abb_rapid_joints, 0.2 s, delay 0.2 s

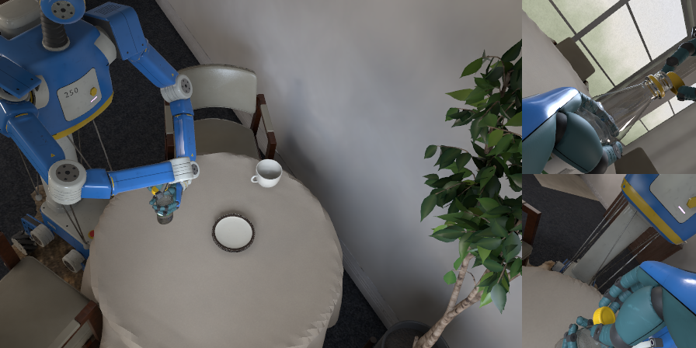R joints 77 33 -77 80 118 -95 -112, 473 -28 963, 0 0 -100, -99 12 0, 23, tips 14 27 124, 22 63 125, 5 66 126. L joints 23 33 -61 73 -5 44 138, 453 -20 846, -36 -92 13, -92 38 7, 2, tips 15 -37 120, 22 -58 121, 4 -49 113. Torso joints 656. Base. Camera 1209 -778 2402, -27 56 -78, 81 58 13
T_ROB_R: MoveAbsJ [77.1,32.6,-77.2,79.8,118.3,-95.2,-112.0], vmax, fine, tool0;
T_ROB_R: g_MoveTo 23.0;
T_ROB_R: Set_thumb [14.0,26.7,124.3];
T_ROB_R: Set_index [21.7,63.2,125.1];
T_ROB_R: Set_middle [4.6,66.2,125.7];
T_ROB_L: MoveAbsJ [23.0,33.1,-60.5,73.2,-5.5,44.0,137.7], vmax, fine, tool0;
T_ROB_L: g_MoveTo 1.8;
T_ROB_L: Set_thumb [15.2,-36.7,119.6];
T_ROB_L: Set_index [22.0,-58.4,121.3];
T_ROB_L: Set_middle [4.2,-48.6,113.2];
Set_torso [655.8];
Set_base [0.0,0.0,0.0];

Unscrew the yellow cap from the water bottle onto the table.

T_ROB_R: MoveAbsJ [72.0,40.8,-75.4,85.0,118.7,-87.3,-102.0], vmax, fine, tool0;
T_ROB_R: g_MoveTo 8.1;
T_ROB_R: Set_thumb [17.0,44.7,119.3];
T_ROB_R: Set_index [20.7,53.4,122.4];
T_ROB_R: Set_middle [4.9,58.2,122.7];
T_ROB_L: MoveAbsJ [15.8,44.1,-53.9,86.2,-3.4,33.0,133.5], vmax, fine, tool0;
T_ROB_L: g_MoveTo 0.0;
T_ROB_L: Set_thumb [21.8,-69.8,102.6];
T_ROB_L: Set_index [20.2,-41.0,114.9];
T_ROB_L: Set_middle [5.2,-46.7,112.1];
Set_base [-0.2,0.0,0.0];
